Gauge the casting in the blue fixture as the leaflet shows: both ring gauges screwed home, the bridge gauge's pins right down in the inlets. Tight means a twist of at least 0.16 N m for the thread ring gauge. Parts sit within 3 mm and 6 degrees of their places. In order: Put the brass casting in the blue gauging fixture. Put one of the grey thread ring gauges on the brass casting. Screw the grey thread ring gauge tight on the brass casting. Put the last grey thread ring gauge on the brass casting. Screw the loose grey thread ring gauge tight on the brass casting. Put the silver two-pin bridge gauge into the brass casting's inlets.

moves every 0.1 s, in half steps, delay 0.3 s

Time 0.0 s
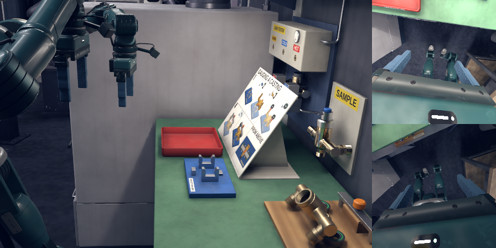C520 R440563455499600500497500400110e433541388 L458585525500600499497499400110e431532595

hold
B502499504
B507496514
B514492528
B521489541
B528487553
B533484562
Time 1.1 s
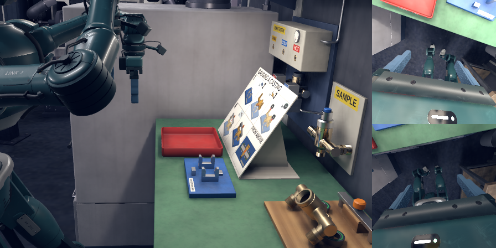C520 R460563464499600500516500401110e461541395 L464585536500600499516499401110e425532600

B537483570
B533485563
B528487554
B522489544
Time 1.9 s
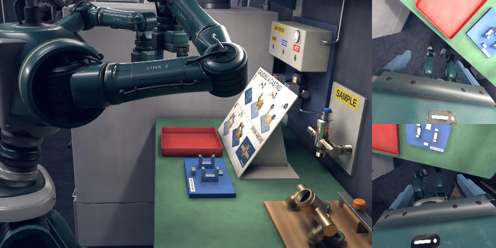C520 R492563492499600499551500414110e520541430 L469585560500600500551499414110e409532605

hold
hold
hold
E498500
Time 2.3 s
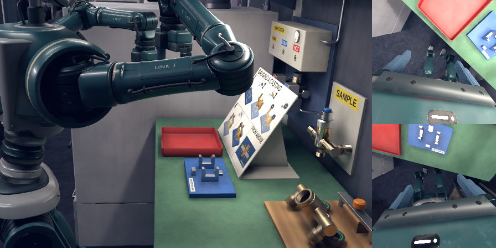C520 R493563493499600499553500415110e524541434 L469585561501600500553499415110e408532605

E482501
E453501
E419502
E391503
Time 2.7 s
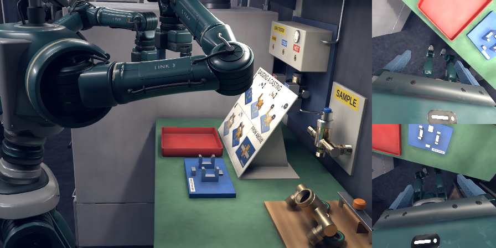C520 R493563493499600499553500415110e524541434 L469585561500600500553499415110e408532605

E379504
E384504
E405503
E439502
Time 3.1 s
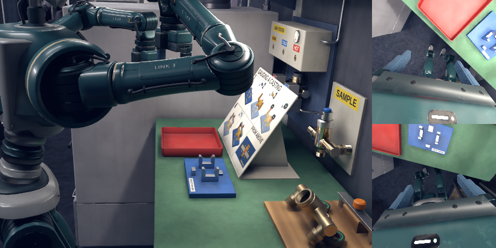C520 R493563493499600499553500415110e524541434 L469585561500600500553499415110e408532605

hold
hold
hold
hold
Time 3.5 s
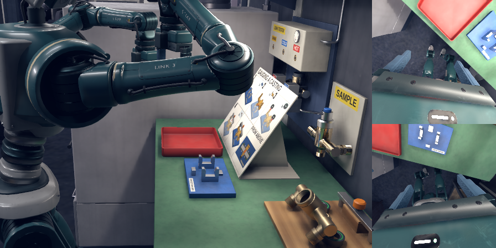C520 R493563493499600499553500415110e524541434 L469585561500600500553499415110e408532605

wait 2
R500500500500546500500e489454473
R502502498500586500460e477418449
R514508487506572501500e476440433
R528520475514538502500e482488420
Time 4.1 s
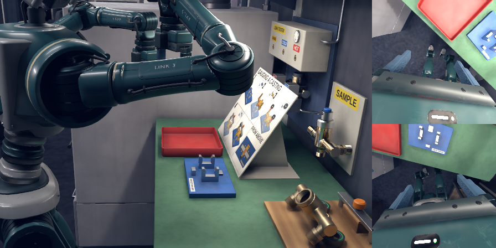C520 R493563493499600499553500415110e524541434 L469585561500600500553499415110e408532605

R546532464521524503500e483526403
R555538454523524502500
R557540452525526502500
R559540451524528500500
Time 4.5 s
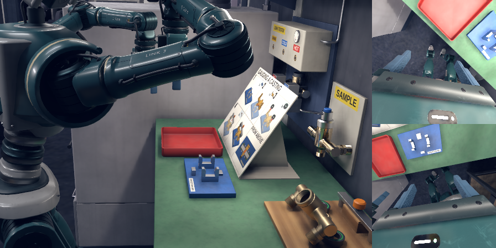C520 R496565491499600504508504400089e520530420 L469585561501600500553499415110e408532605

R561540451524528500500
R559540451525526502500
R559538451525526502500
R558538449524528500500
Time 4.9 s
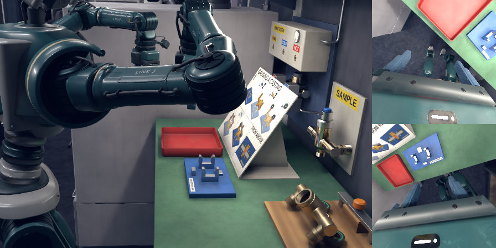C520 R506573482500598520491520402070e513542397 L469585561501600500553499415110e408532605

R560540449524528500500
R560540449524528500500
R561538451525528502500
R560538449525528502500
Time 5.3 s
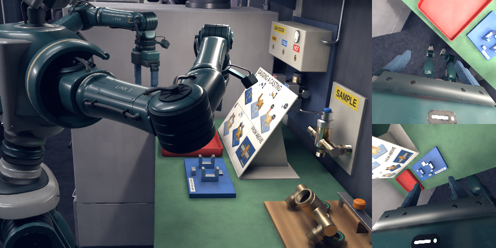C520 R521582471506592539469539413070e499550378 L469585561501600500553499415110e408532605

R560538449524526500500
R562538449524526500500
R562536449525528502500
R560536449525528502500
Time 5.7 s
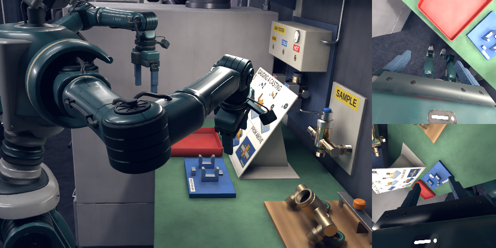C520 R534591460514583554452553430070e484553368 L469585561501600500553499415110e408532605

R560538449524528500500
R560538449524526500500
R560536447525526502500e496514499 Le500498500
R562536447525528502500
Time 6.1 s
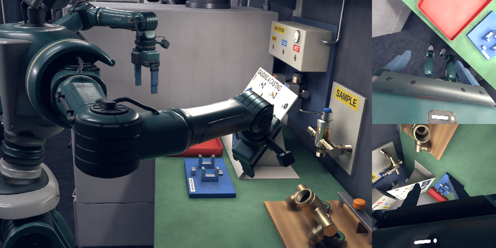C520 R547599449525572564439564453070e477552364 L469585561501600500553499415110e408532605

R565540454524528500500
R565544464522524500500
R551538491514516502500
R535528516
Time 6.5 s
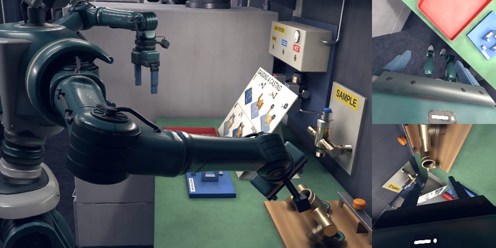C520 R560607438538560570431569478070e476555364 L469585561501600500553499415110e408531605

R518516519500502500500
hold
hold
hold
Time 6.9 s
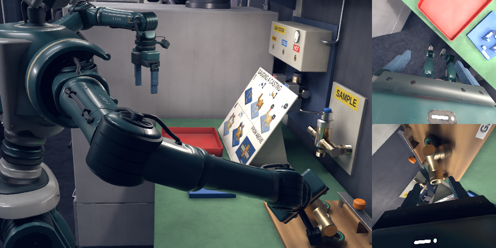C520 R572615435547553571429570494070e483556367 L469585561501600500553500415110e408531605

hold
hold
R498500502
hold
hold
